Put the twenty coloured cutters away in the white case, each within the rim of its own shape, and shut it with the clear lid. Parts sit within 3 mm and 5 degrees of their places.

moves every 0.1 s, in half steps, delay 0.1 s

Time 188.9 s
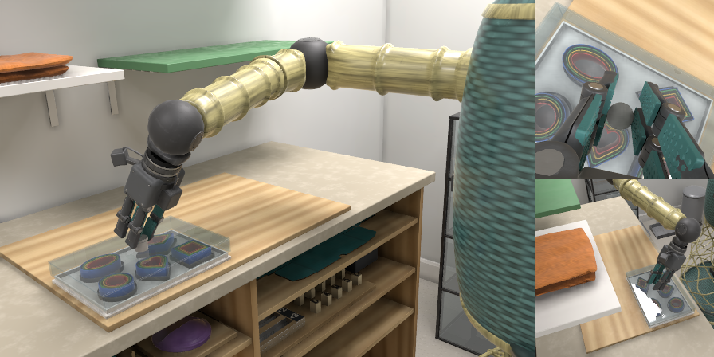C518 R433592472455585528553500585027e519532559

R500508500e501504502
R500504500
hold
hold
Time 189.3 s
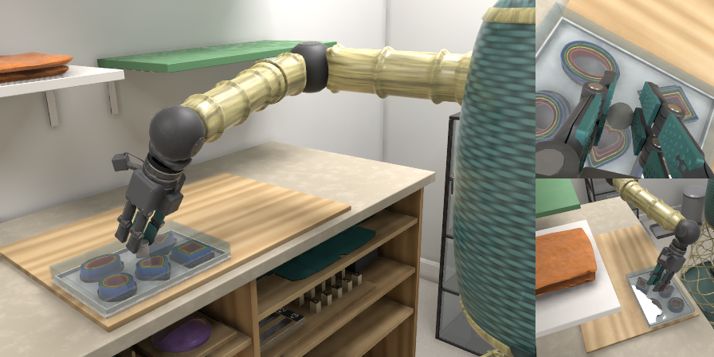C518 R433593472455585528553500585027e519534559

R500502500500500500540
R500502500500500500540
R500502500500500500540
R501500497500500500529
R501500497
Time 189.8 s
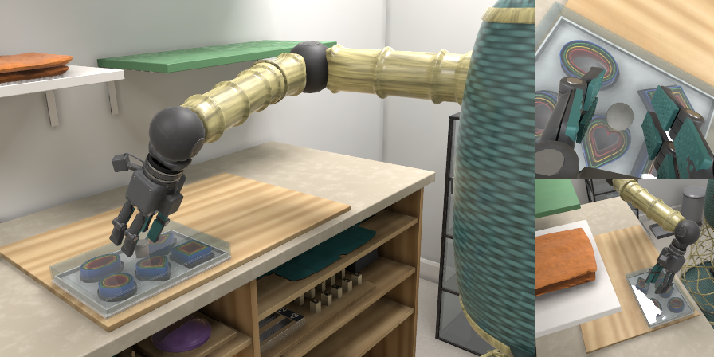C518 R433594472455585528553500585065e519534559

hold
R500490500
R500470500e501488502
R512452501e506478506
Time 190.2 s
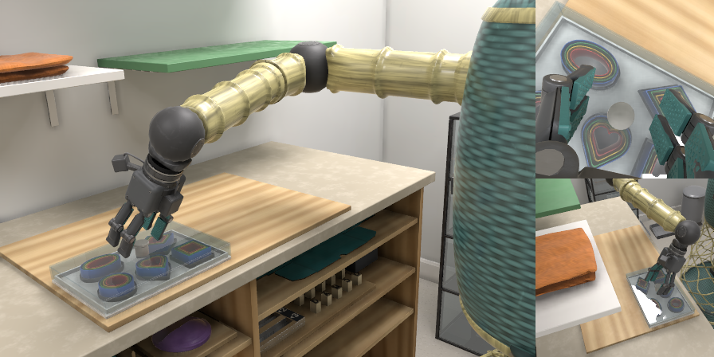C518 R433593472455585528553500585069e519533559

R535442502e515464515
R552438504e520462521
R555432505e520464521
R549440503e518466517
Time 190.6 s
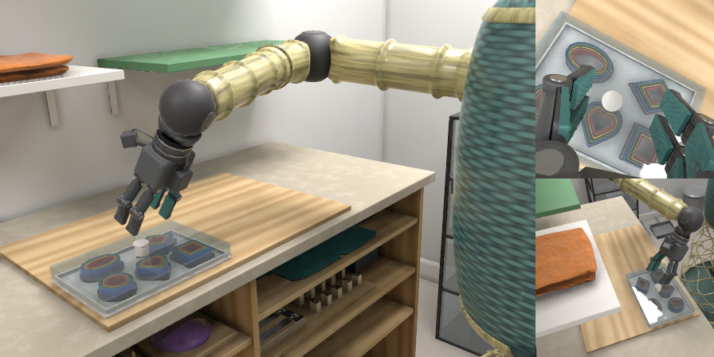C518 R439582472455585528553500585069e522527562

R539456502e516472512
R524472503e508486507
R510486502e504492503
R502498499e499498498
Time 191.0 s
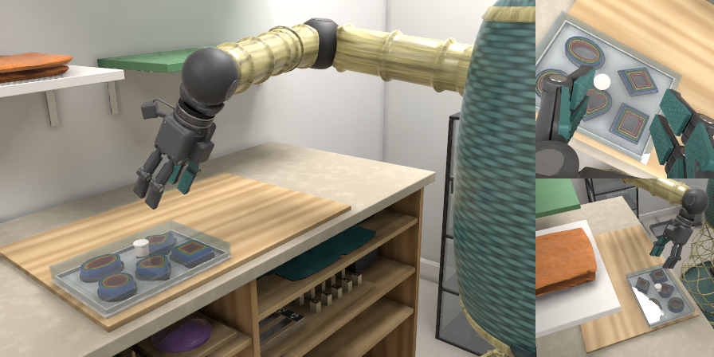C518 R448571473455585528553500585069e525522565

hold
hold
hold
hold
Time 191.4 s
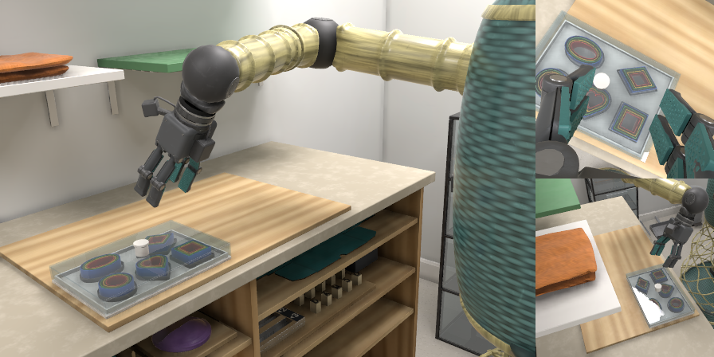C518 R448571473455585528553500585069e525521565

hold
hold
hold
hold
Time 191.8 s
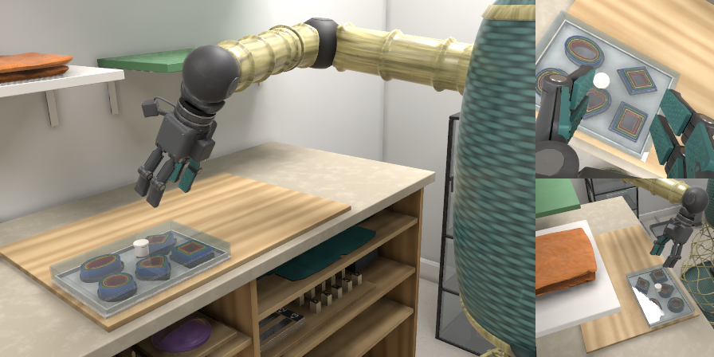C518 R448571473455585528553500585069e525521565

hold
hold
hold
hold
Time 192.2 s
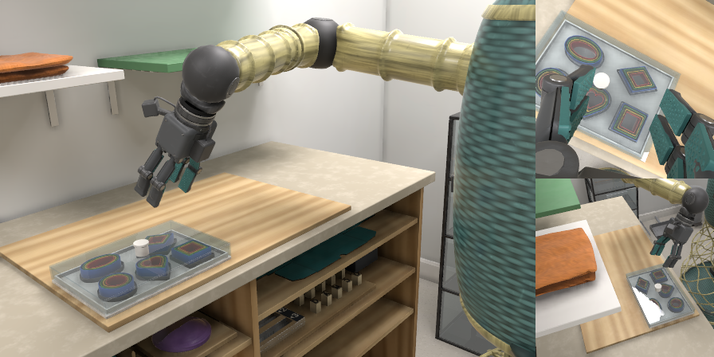C518 R448571473455585528553500585069e525521565

done
